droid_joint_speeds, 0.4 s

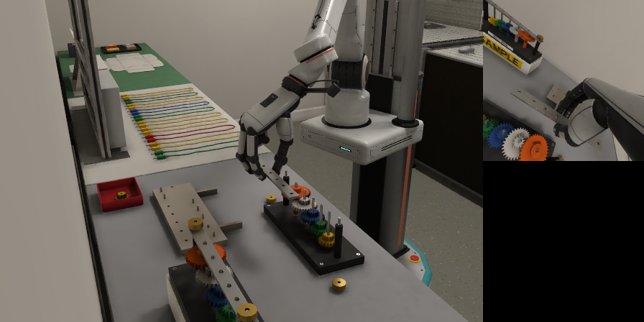R joints -31 19 99 -55 51 62, 653 255 951, 1 0 -100, 95 -31 1, 19, tips 22 44 176, 34 84 178, 9 84 177, -14 61 80, -31 59 72. Torso joints 459. Base. Camera 1369 1073 1452, -56 -72 -40, -78 63 -3

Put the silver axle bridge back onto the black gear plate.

[-0.37, 0.13, -0.21, -0.12, 0.34, 0.17, 0.97, 0.000, 0.000, 0.000, 0.000, 0.000, 0.000, 0.000, 0.000, 0.000, 0.000, 0.000, 0.000, 0.000, 0.000, 0.000, 0.000, 0.000, 0.000, 0.000]
